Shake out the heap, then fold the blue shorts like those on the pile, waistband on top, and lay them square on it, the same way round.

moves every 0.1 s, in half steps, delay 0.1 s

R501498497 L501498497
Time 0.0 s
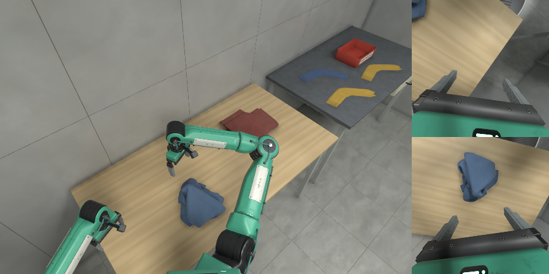C550 R469748414501600500452501412110e557719413 L401770343500600500452500412110e374731256

B499497498
B497489493
B494479486
B490468479
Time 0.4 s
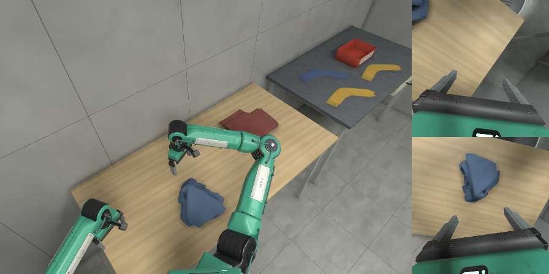C550 R472747416501600501451501413110e560719414 L403770346501600500451501413110e375731258

R508500503 B487459472
B484451467
B482445463
B480440460
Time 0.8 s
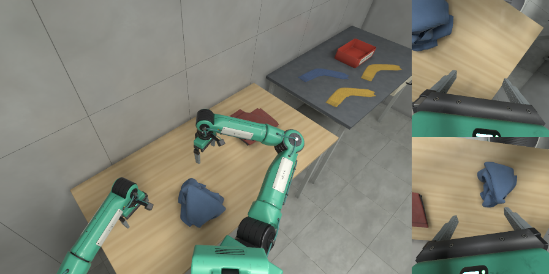C550 R501748432501600500443501418110e585719421 L427770369501600500443500418110e389731281

B480438458
B479437457
B480437457
B481440459
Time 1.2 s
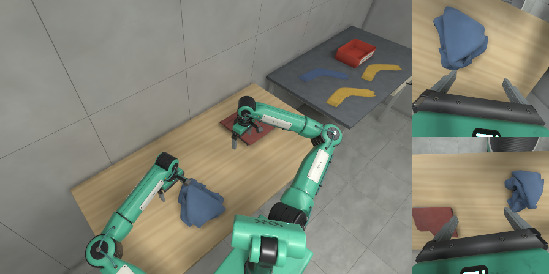C550 R545748451501600500433500426110e626719429 L463770398500600500433500425110e414731315

B482444462
B484451467
B487458471
B490467477
